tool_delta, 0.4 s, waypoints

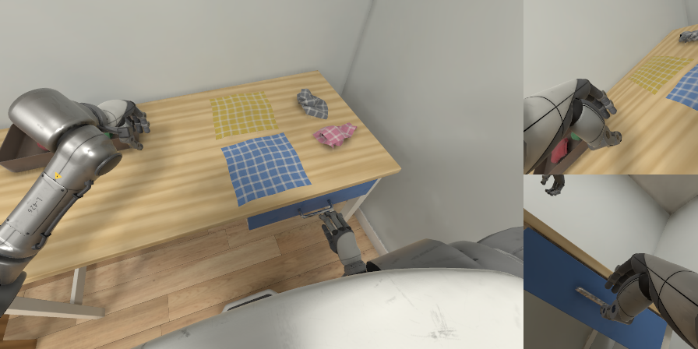R 214 712 297, -27 47 84, -14 -88 45, 31, tips 15 28 134, 25 75 135, 6 75 135, -11 75 132. L -314 417 411, -1 98 18, 5 18 -98, 34, tips 14 -25 135, 25 -76 136, 6 -76 135, -12 -77 131. Base. Head -18 55. Camera 1462, 0 82 57, 100 0 0

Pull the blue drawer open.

R500501555500500500501t500499500i500500500m500500500r500500500 L500500500t500500500i500500500m500500500r500500500 B500500500
